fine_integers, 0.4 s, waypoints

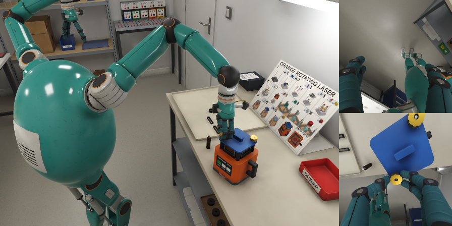R 222 -596 184, 0 0 -100, -71 -70 0, 21, tips 0 -19 146, 12 18 146, -12 19 146. L 300 300 391, 0 0 -100, 0 -100 0, 126, tips 0 75 145, 12 -74 147, -12 -74 147. Base. Camera -486 -869 772, 67 49 -55, 57 -82 -3
22192,-59578,18384,28946,-12092,19,2061,0,-1929,14556,1152,1829,14634,-1151,1855,14633,29990,30034,39070,31406,-4,-23,12610,0,7514,14544,1151,-7407,14654,-1152,-7407,14654,0,0,0

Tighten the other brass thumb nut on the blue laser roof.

22195,-59671,18409,25431,-18376,-8,215,0,-899,14182,1152,1202,14447,-1151,1182,14446,29988,30032,39068,31406,-3,-19,12610,0,7514,14544,1152,-7407,14654,-1151,-7407,14654,-16,2,3
